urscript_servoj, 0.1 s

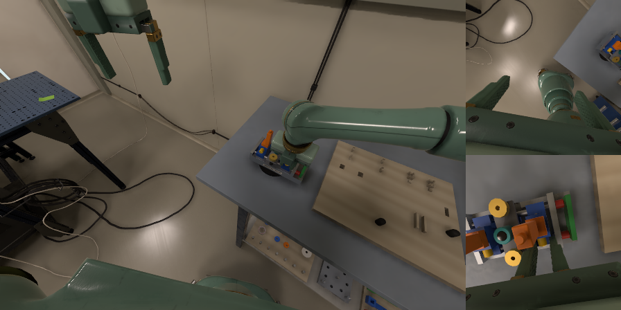R joints 98 25 -103 103 103 -95 132, 500 -97 78, 19 -8 -98, -38 -92 0, 21. L joints 145 50 -111 104 162 -120 92, 444 259 358, 0 0 -100, 0 -100 0, 110. Torso joints 285. Base. Camera 162 15 514, 61 12 -78, 19 -98 0
servoj([1.7116, 0.4358, -1.8003, 1.7890, 1.7891, -1.6639, 2.3017]) # right
rq_move(205) # right
servoj([2.5267, 0.8682, -1.9459, 1.8134, 2.8191, -2.0983, 1.5997]) # left
rq_move(0) # left
set_torso([0.285])
set_base([0.000, 0.000, 0.0000])

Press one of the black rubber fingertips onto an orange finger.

servoj([1.7404, 0.4392, -1.8030, 1.8320, 1.8164, -1.6803, 2.3405]) # right
set_base([0.000, 0.000, -0.0002])
